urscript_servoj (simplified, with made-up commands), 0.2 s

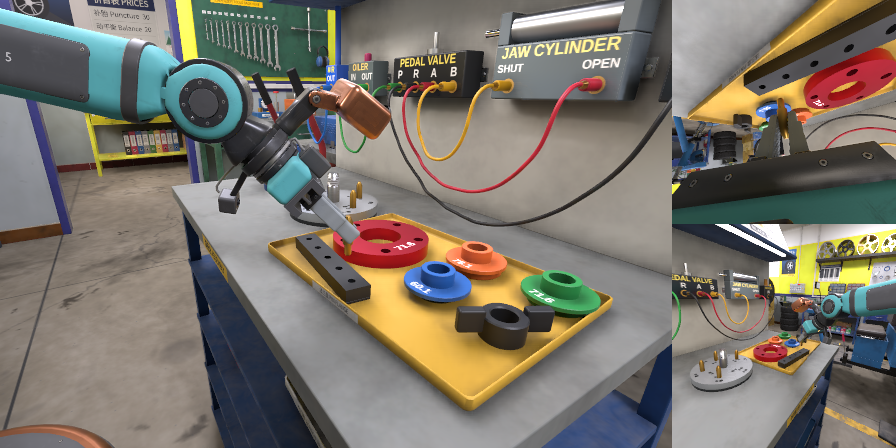R joints 14 -11 114 1 33 -2, 676 -149 89, 67 -16 -73, 22 98 -1, 12. Camera 503 -564 262, 33 88 -34, 93 -36 0
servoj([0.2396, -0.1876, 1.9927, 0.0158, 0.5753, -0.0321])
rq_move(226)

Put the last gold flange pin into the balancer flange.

servoj([0.1454, -0.1903, 1.9855, 0.0168, 0.5815, -0.0226])
rq_move(255)
